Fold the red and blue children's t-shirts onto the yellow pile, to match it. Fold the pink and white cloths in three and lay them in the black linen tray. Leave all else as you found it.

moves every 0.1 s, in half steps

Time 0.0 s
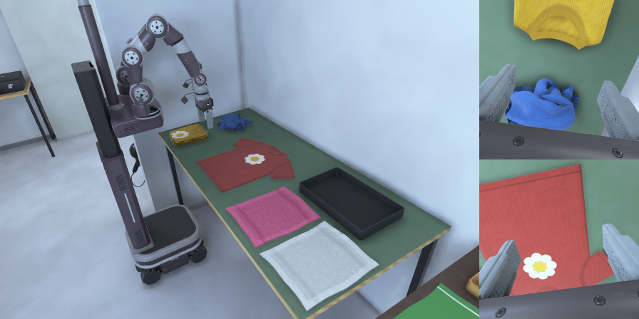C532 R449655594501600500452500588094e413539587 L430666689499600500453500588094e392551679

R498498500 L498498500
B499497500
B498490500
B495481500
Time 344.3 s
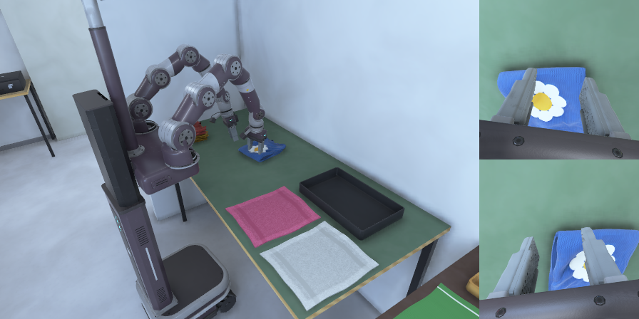C532 R506688575493598521421482558050e483573537 L479688607518598488466518593050e437572597

R466506478496532516500 L475506467486470510500
R468504479495530514500 L478504469486472510500
R470502481495526512500 L481504472487476507500
R478502487498518509500 L485502481493484504500
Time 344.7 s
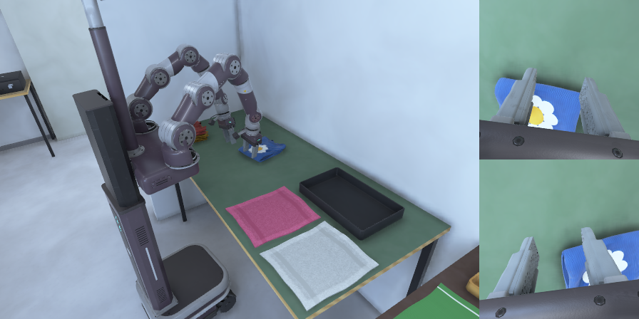C532 R499689571488597519438477575050e483572536 L475689601515597482446523581050e437572596

R488502493500510506500 L489500490496490501500
R493500496 L495500495498496500500
hold
R498498499
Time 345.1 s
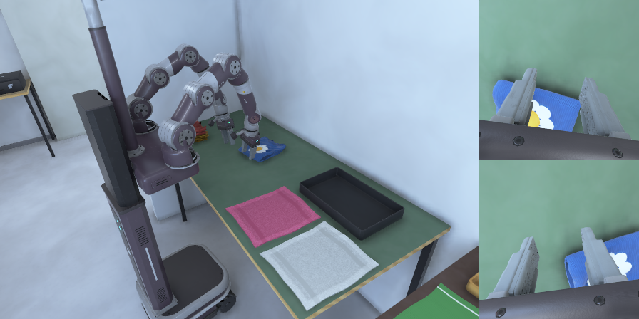C532 R497689570486597520443476578050e483572536 L474690599515597481442524578050e436571596

L498498499500500500500
B501500500
B507500501
L500498500 B519501503
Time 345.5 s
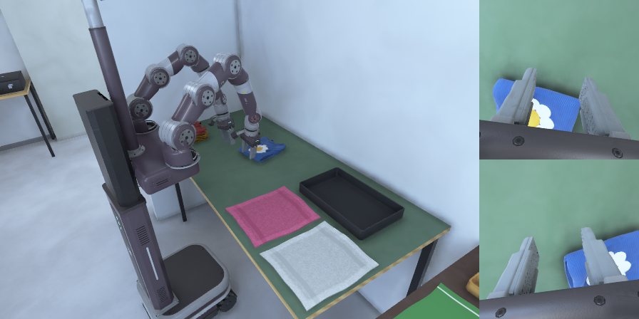C532 R498689571486597520442476578050e484572536 L474689600515597481442524578050e437571596

B533502505
B544502507
B550502508
B553502508
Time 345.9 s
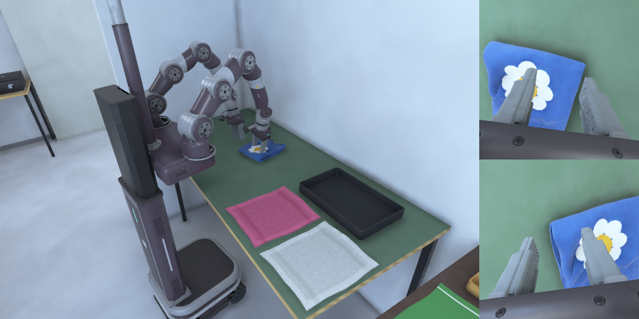C532 R513689586485597519441476577050e497572549 L489690615515597481441524577050e449572609

B552502508
B546502507
B538502506
B527501504
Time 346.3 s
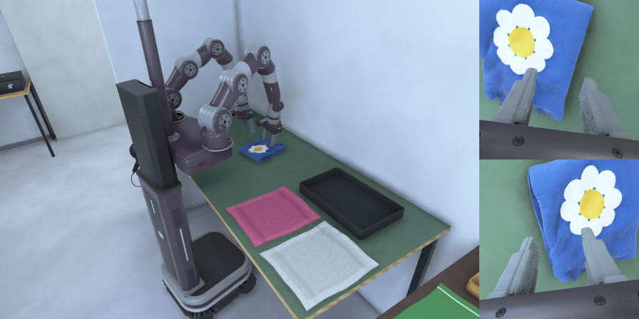C532 R527689601485597519439476576050e512571564 L502690629515597481439524575050e463571622

B513500502
hold
hold
hold
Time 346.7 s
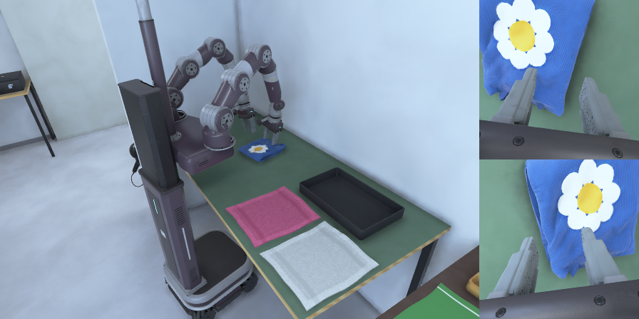C532 R527689601485597519439476575050e514571567 L502689629516597482439524575050e465571625

hold
hold
hold
hold
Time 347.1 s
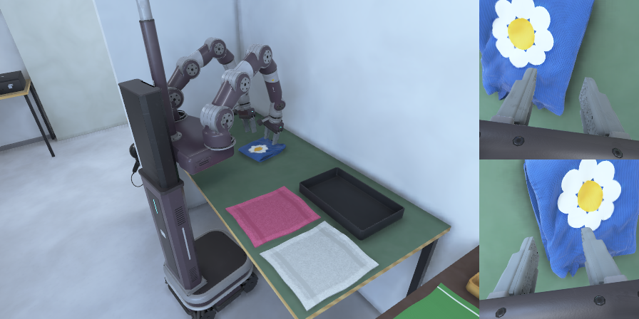C532 R528689602485597519439476575050e515572567 L503690630516597481439524575050e465571625

hold
hold
R502502501 L502502501500500500497
R505506503 L505506503
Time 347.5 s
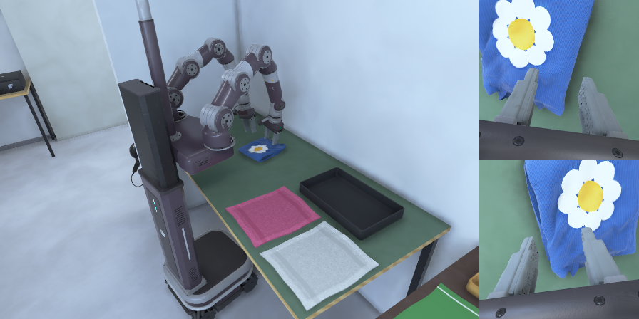C532 R528690602485597519439476575050e515572567 L503690630516597481439524575047e466572625

R508514506 L509514504
R513520509 L512520507
R515526511502500501500 L515526509498500499500
R515530511 L514530507
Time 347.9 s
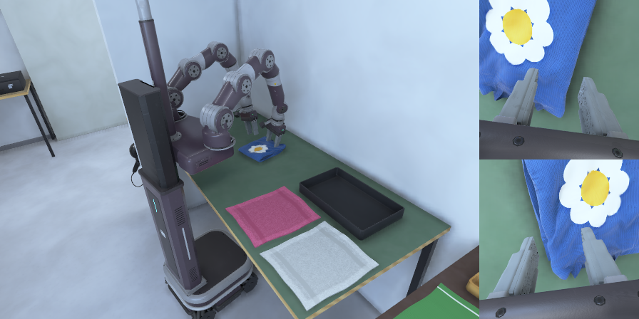C532 R531695604484597520439474575050e517577569 L506695632516597480439525575047e468577627

R510532508 L511532503
R503532505 L508534500500500498500
R499534504 L504534499
R499534502 L501534498
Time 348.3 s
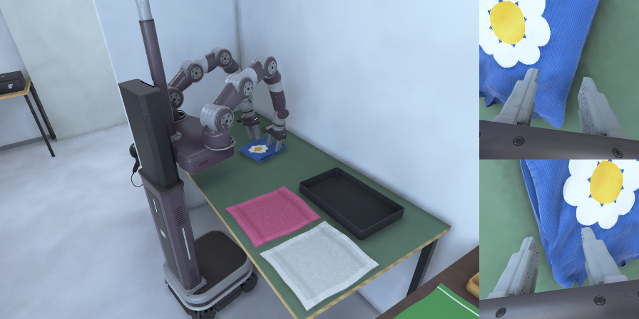C532 R532703606484597520439474575050e520584571 L508703632516597480439526575047e471584628

R496532501 L500532498
R496528501 L500526498
R498520500 L499518496
R498510499 L500510498
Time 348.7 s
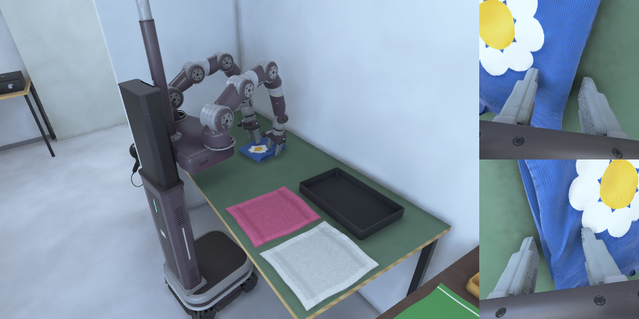C532 R532708606484597520439474575050e521589573 L508708632516597480439526575047e473589629

L500504498
R498500499
hold
hold
hold
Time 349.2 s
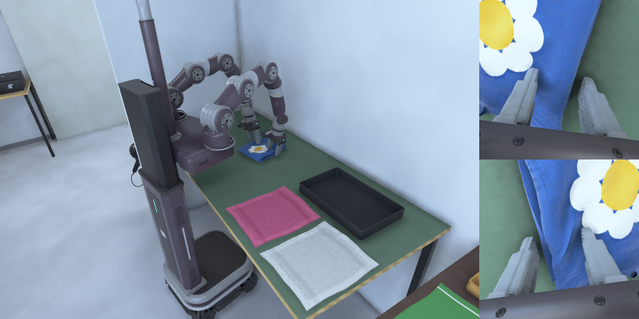C532 R532709606484597520439474575050e521590573 L508709632516597480439526575047e473590629

L498502499
R498502499 L498504499
R498504499 L498504499
R500504500 L498502500
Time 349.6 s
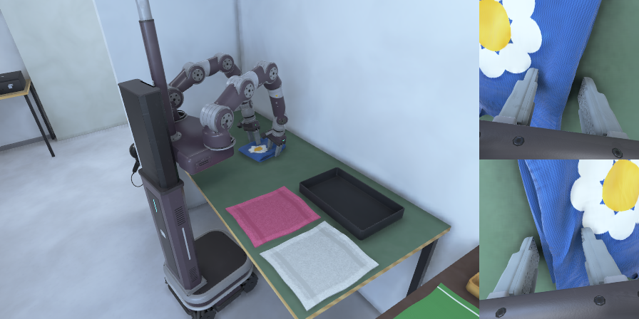C532 R532710606484597520439474575050e521591573 L508710632516597480439526575047e473590629

R500504500 L498502500
R498504499 L500504498
R498504499 L500504498
R500504498 L498504499
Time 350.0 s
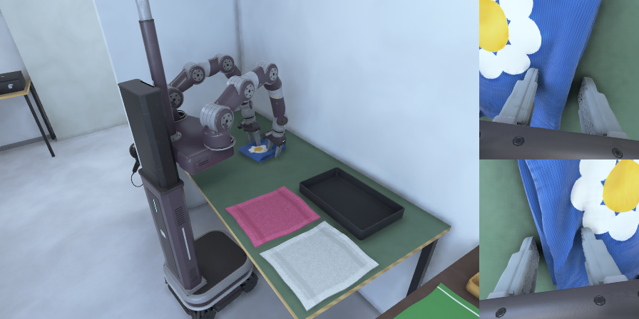C532 R532711606484597520439475575050e521591573 L508711632516597480439526575047e474591629

L498504499
L500504500
L500504500
hold
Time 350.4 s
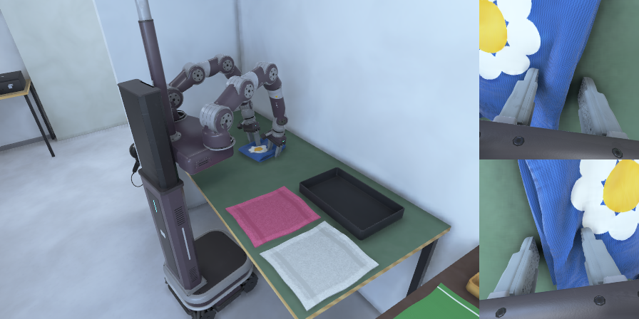C532 R532711606484597520439475575049e521592573 L508712632516597480439526575047e474592630

R498504500
hold
hold
hold
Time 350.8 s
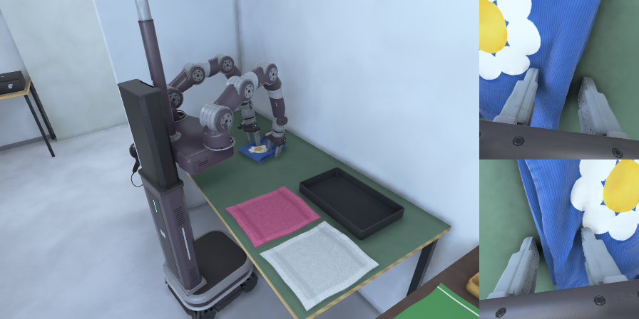C532 R532711606484597520439475575050e521592574 L508712632516597480439526575047e474592630

R493506506500500502460 L504504493500500500460
R488506511500500502460 L509506487500500500460
R487506516502500501490 L514508482500500498460
R488504511502500500494 L511502485500500498490
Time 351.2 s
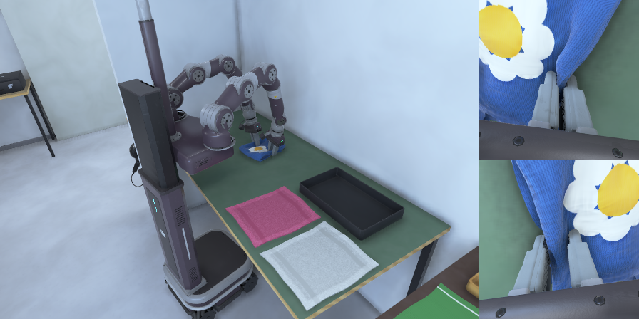C532 R530711608484597520439474575023e520593575 L510712630516597480439525575011e475593628

R490502509500500500490 L503504489500500500495
R493502506500500500490 L501504496500500500494
R498504500500500500493
R500502498500500500493
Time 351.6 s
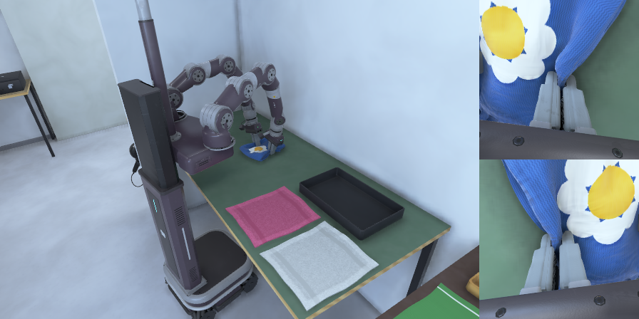C532 R529711609484597520439474575009e519593576 L511712629517597480439526575007e476593627

R500502498500500500495
R500504498
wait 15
R500502498 L498502499
R500498498 L498500499
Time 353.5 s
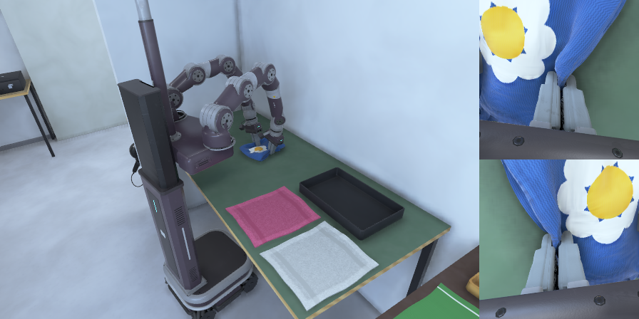C532 R529711609484596521439474575007e520592575 L511712629517597480439526575007e476592627

R500492498 L498494499
R500484498 L498486499
R498478499 L498478499
R498474499 L498474499
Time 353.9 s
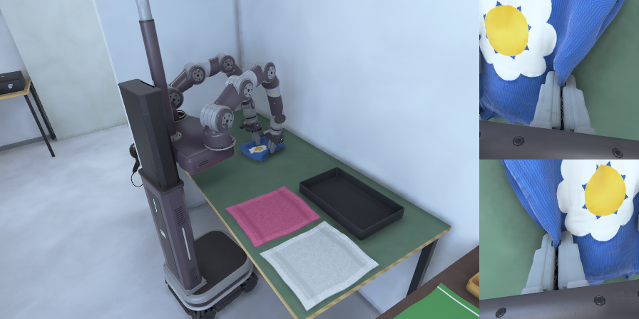C532 R529708609484597520439474575007e519590575 L511709629516597480439526575006e475590627

R498472499 L498472499
R498472499 L498474499
R500476498 L500476498
R500480498 L500480498
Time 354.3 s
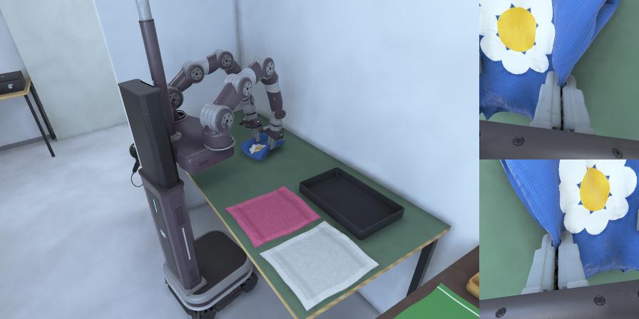C532 R529703609484597520439474575007e518585574 L511704629516597480439525575006e473585626

R500484500 L498484500
R498490499 L498490499
R498496499 L498496499
hold
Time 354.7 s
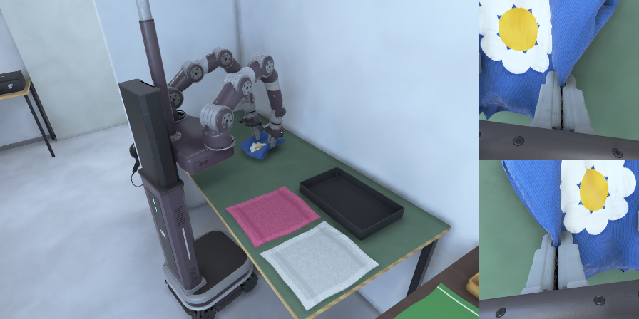C532 R529701609484597520439474575007e517583573 L511701629516597480439526575006e473584625

hold
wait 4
R498492499 L496492499
R494484501 L494484500
R490472502 L490472502
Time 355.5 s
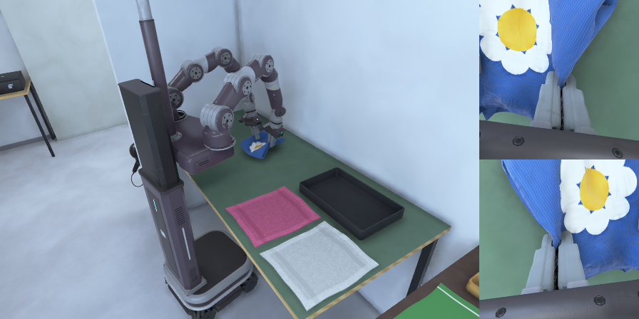C532 R529699610484597520439474575007e517582573 L510700629516597480439526575006e472582625

R486462501 L486462503
R480456503 L480456503
R477454506 L476454504
R475454506 L473454507
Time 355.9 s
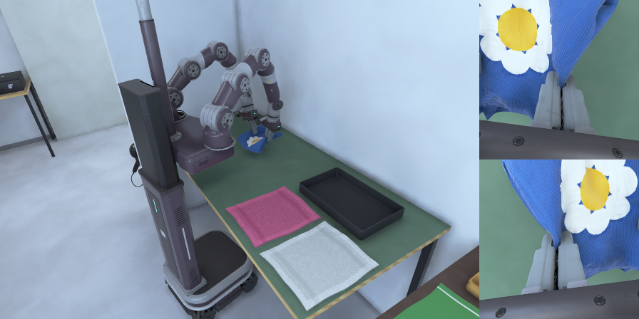C532 R525690611484597520439474575007e512575571 L507691630517597480439526575006e467574625

R473458507 L471458507
R471464507 L471464507
R469468508 L469470508
R467472508500498502500 L467474508
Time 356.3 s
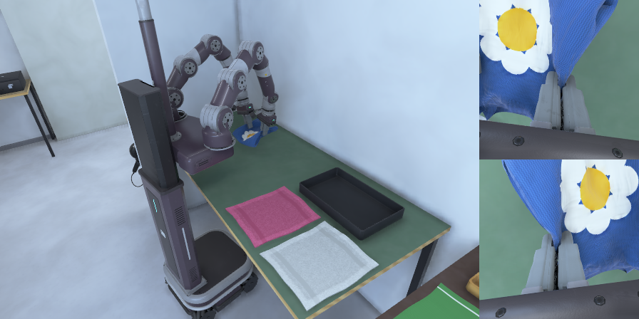C532 R519682612484597520439474575007e506568570 L500683632517597480439526575006e461567625

R466476511 L465476509
R462478512 L461478510
R459478510500500500500 L459480510
R457480511 L455482511
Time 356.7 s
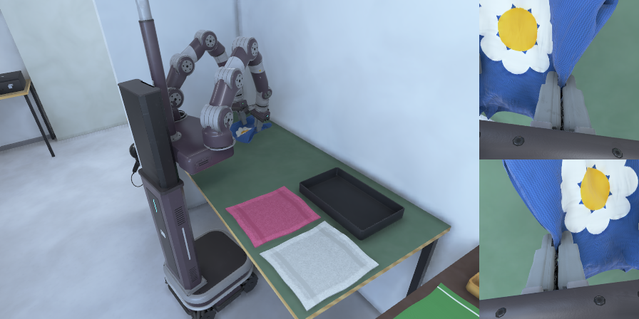C532 R511678615484597520439474575007e501564570 L492678634517597480439526575006e455562626

R454482514 L453482512
R452484514 L452484514
R452486514 L450488515
R453490512 L452492512
